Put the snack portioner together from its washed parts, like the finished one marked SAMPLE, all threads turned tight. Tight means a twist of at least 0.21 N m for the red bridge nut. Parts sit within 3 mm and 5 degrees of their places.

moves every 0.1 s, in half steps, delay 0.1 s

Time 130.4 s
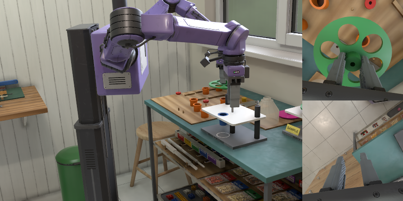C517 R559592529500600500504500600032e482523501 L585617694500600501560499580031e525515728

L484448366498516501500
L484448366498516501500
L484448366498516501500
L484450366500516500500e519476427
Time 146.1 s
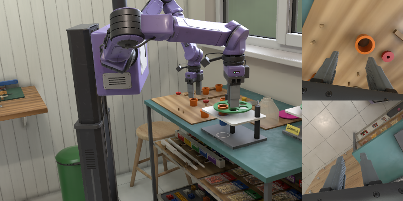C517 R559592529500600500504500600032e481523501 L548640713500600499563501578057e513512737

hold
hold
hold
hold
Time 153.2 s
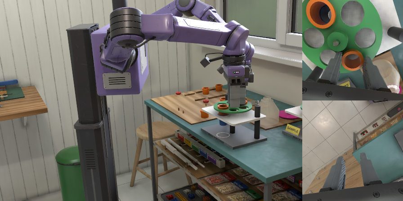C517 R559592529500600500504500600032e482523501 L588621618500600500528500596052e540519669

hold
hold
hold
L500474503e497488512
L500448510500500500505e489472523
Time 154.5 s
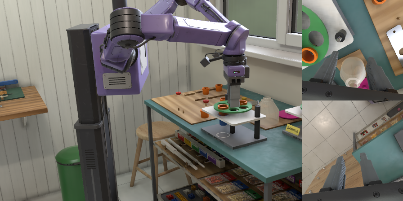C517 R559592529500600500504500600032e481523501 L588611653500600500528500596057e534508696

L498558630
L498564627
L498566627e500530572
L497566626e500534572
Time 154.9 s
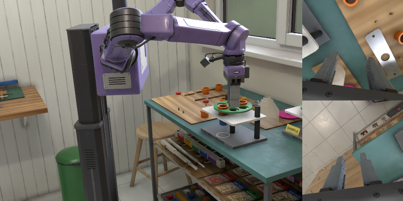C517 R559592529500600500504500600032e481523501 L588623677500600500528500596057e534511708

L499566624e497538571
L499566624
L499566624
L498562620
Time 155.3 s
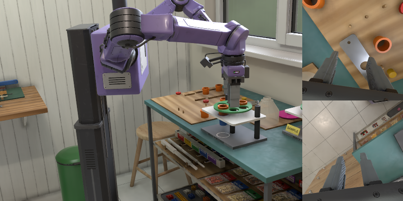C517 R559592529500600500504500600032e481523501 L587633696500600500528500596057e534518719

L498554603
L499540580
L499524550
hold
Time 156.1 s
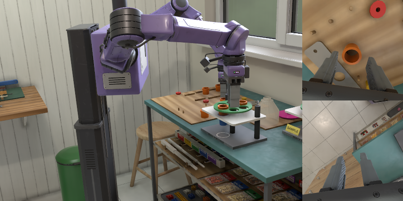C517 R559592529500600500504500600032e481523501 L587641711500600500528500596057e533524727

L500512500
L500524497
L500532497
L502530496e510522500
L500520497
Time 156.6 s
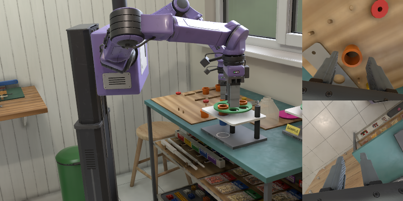C517 R559592529500600500504500600032e481523501 L587645711500600500528500596057e535527726

hold
hold
L500500500499500498460
L500500500500500500460
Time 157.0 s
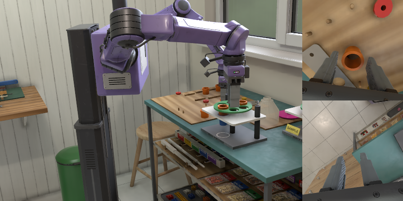C517 R559592529500600500504500600032e481523501 L587646711500600500528500596057e535528726

L500500500500500500460
L500500500500500500490
L500500500500500500490
L500500500500500500490
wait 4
L499476496
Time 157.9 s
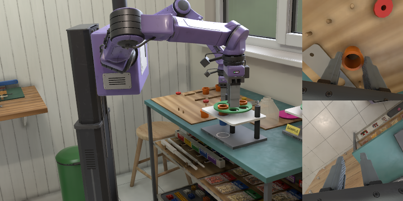C517 R559592529500600500504500600032e481523501 L587646711500600500528500596043e535528726

L498452484500502500500
L500434458500510500500
L498430430500522500500
L500432404500530500500
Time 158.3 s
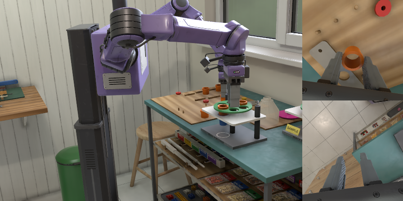C517 R559592529500600500504500600032e481523501 L587637705501600500532500595043e533521725

L499432390500534500500e502462462
L499432380500534500500e502466459
L498432378498534501500
L498432378498536501500
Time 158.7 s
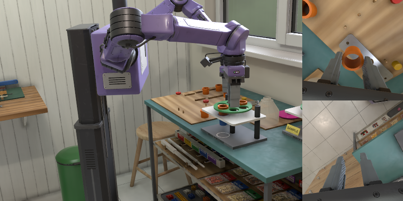C517 R559592529500600500504500600032e482523501 L587626686501600500550499586043e533515717

L498432378500536500500
L498432378500536500500
L498432378500534500500
L498432378498534501500e509486447
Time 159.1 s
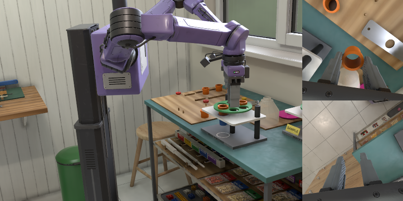C517 R559592529500600500504500600032e482523501 L587613663501600501569499572043e534510708

L498434378498536501500e510492446
L499440375500538500500e514498441
L499450372500538500500
L498468368500538500500
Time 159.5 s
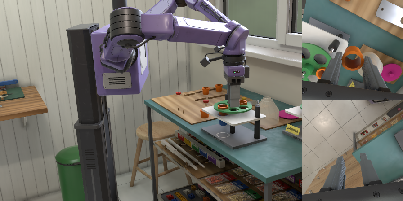C517 R559592529500600500504500600032e482523501 L587604644500600501582499558043e536509697

L499486365498538501500
L499500362499538498500
L498510364499538498500
L497522374499536498500e520552412
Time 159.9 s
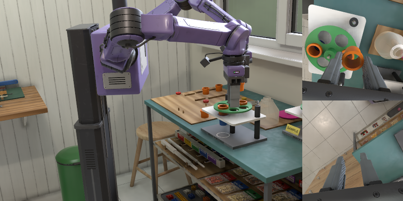C517 R559592529500600500504500600032e482523501 L587603621500600501592500538043e540514682

L497536391497532500500
L500550428497522500500
L500556463
L502542489
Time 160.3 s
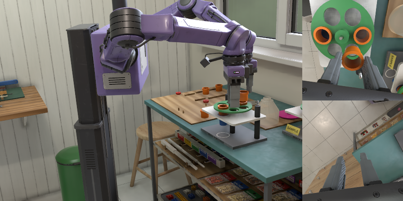C517 R559592529500600500504500600032e481523501 L587610606500600500597500524043e542523671

hold
L501506502
L500502500
hold
hold
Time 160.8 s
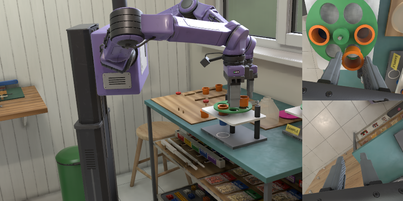C517 R559592529500600500504500600032e481523501 L587613606500600500597500524043e543524670

L501502502502500503500
L501504502506500508500
L501506502508500511500
L503508500511500512500
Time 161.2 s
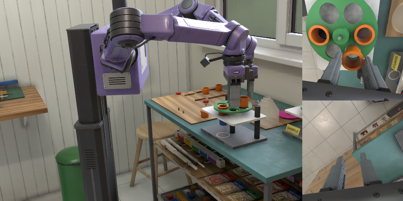C517 R559592529500600500504500600032e481523501 L587613606498600501597502524043e543527668

L503508500510500510500
L502510499
L503512498
L502512499499500498500
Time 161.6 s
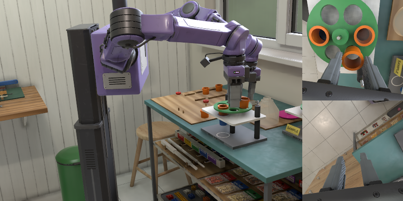C517 R559592529500600500504500600032e481523501 L587615606492599506597506524043e544531665

L500512500495500494500
L497512502492500489500
L497512502491500487500
L495510504490500490500
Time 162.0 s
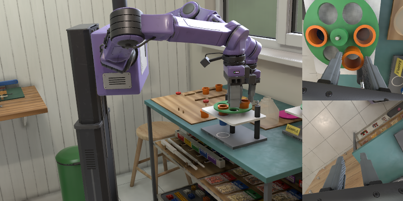C517 R559592529500600500504500600032e481523501 L587617606497600503597502524043e544529667

L497510502493500493500
L498512501
L500514500
L500516500
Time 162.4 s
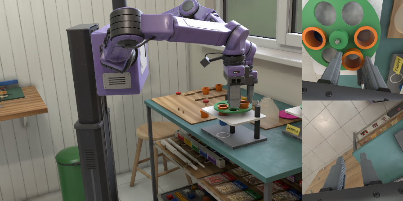C517 R559592529500600500504500600032e482523501 L587619606500600500597500524043e544527669

L500516500
L498512501500500500510
L500508500
hold
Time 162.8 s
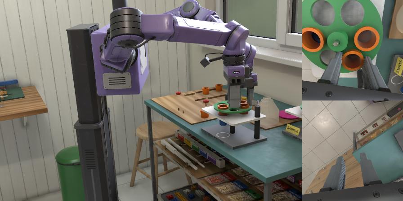C517 R559592529500600500504500600032e481523501 L587621606500600500597500524053e544529668

hold
hold
hold
L500474503
L498450511500498500505
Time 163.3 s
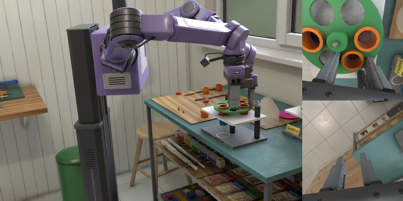C517 R559592529500600500504500600032e481523501 L587621606500600500597500524053e544528668

L497436540500494500500e490452544
L492440575500488500500e489442570
L490456609500484500500e485440592
L487472628500480500500e481444600
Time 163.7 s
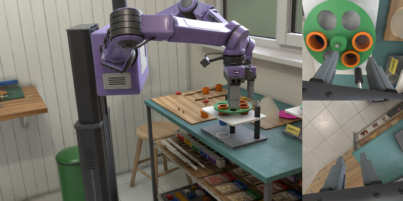C517 R559592528500600500504500600032e481523501 L586612614501600500596499528058e542519678

L485484637501478502500e476452604
L486490638501478502500e473460603
L486494638501480502500e469468601
L485500639501480502500e465476599
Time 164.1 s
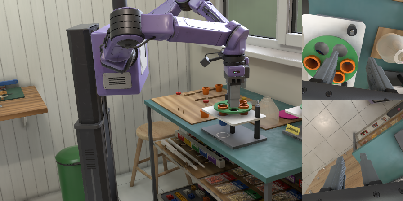C517 R559592529500600500504500600032e482523501 L584609639501600499591499541058e538512696

L485510639501480502500e465484595
L486518638501478502500e464492590
L485528637501478502500e466500586
L487532635501478502500e464506583
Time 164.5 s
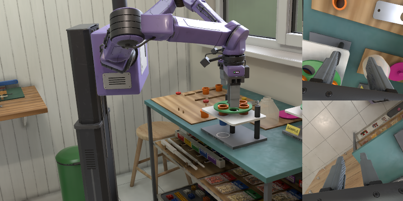C517 R559592529500600500504500600032e481523501 L582610659501600499587500550058e531510712

L487534635501478502500e464510580
L487534635503478500500e462512577
L486536634503478500500
L486536634502480499500
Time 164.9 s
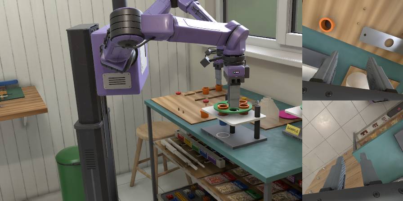C517 R559592529500600500504500600032e481523501 L579616685500600500578500562058e525512725

L486536634500480500500
L487534635500480500500e455528567
L487534635501480502500e454532563
L487534635503478500500e456534559
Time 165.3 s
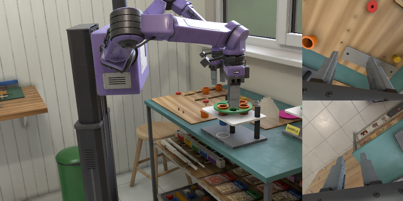C517 R559592529500600500504500600032e481523501 L577622704500600499572500570058e517516737

L487536635503478500500
L486536634503478500500
L487534635502480499500
L487534635500480500500e464538539
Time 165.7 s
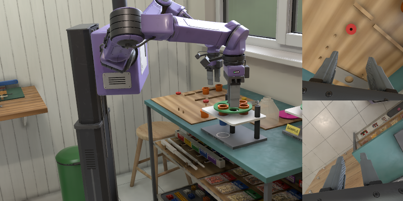C517 R559592529500600500504500600032e482523501 L575628727500600500562500578058e510522745

L488534634500478500500e467544536
L487536633501476502500e473546532
L488538630503478500500e478546528
L489540624503482500500e482550526
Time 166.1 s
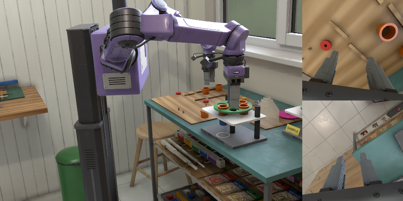C517 R559592529500600500504500600032e481523501 L573634752500600499550501586058e505530751

L490538606503486500500
L490534581502490499500
L494522549502494499500
hold
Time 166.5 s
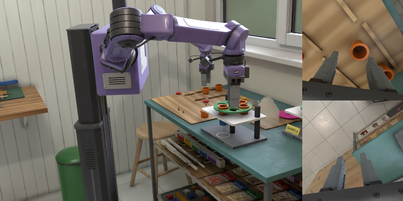C517 R559592529500600500504500600032e481523501 L571640767500600500545500590058e503537754

L500502507
hold
hold
hold
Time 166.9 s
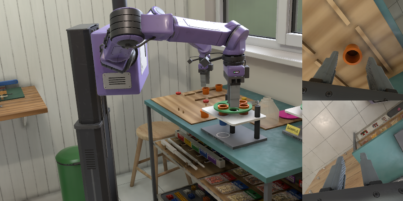C517 R559592529500600500504500600032e481523501 L571641768500600500544500590058e503537754

L502512499
L503522498
L503532498
L503530500
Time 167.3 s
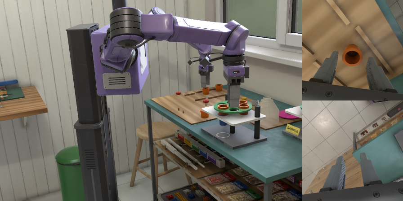C517 R559592529500600500504500600032e481523501 L571644768500600500544500590058e505539754

L500522500
hold
hold
L502500499500498500460
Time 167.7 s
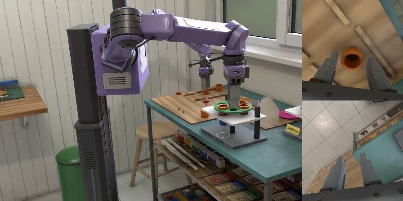C517 R559592529500600500504500600032e481523501 L571646768500600500544500590058e506540754

L500500500500498500460
L500500500500500500460
L500500500500500500490
L500500500500500500490
L500500500500500500490
